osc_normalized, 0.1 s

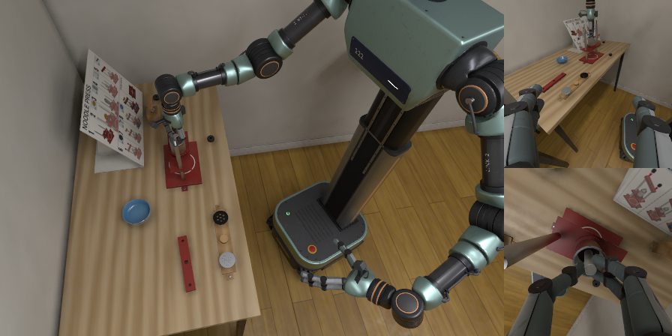R 617 -332 190, 2 -3 -100, 19 -98 4, 8, tips 0 -12 145, 12 14 147, -12 11 146. L 445 302 255, 29 -86 -41, -96 -27 -11, 126, tips 0 75 145, 12 -74 147, -12 -74 147. Base. Camera 792 426 1152, -31 -45 -84, -87 50 5

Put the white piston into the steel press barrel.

[0.000, 0.000, 0.000, 0.000, 0.000, 0.000, 0.80, 0.000, -0.009, 0.000, 0.000, 0.009, 0.001, 0.000, 0.009, 0.000, 0.000, 0.000, 0.000, 0.000, 0.000, 0.000, -1.00, 0.000, 0.000, 0.000, 0.000, 0.000, 0.000, 0.000, 0.000, 0.000, 0.000, 0.000, 0.000]
